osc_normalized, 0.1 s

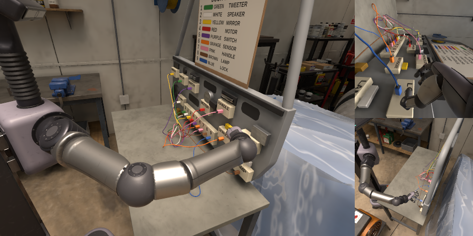R 532 -503 268, 73 -13 -67, 46 82 34, 22, tips 14 16 90, 14 63 91, 6 37 59, -8 34 53. Base. Camera -64 -671 673, 69 55 -48, 63 -77 3

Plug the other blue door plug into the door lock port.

[-0.117, 0.061, 0.057, 0.000, 0.000, 0.000, 0.44, 0.000, 0.000, 0.000, 0.000, 0.000, 0.000, 0.000, 0.000, 0.000, 0.000, 0.000, 0.000, 0.000, 0.000, 0.000]
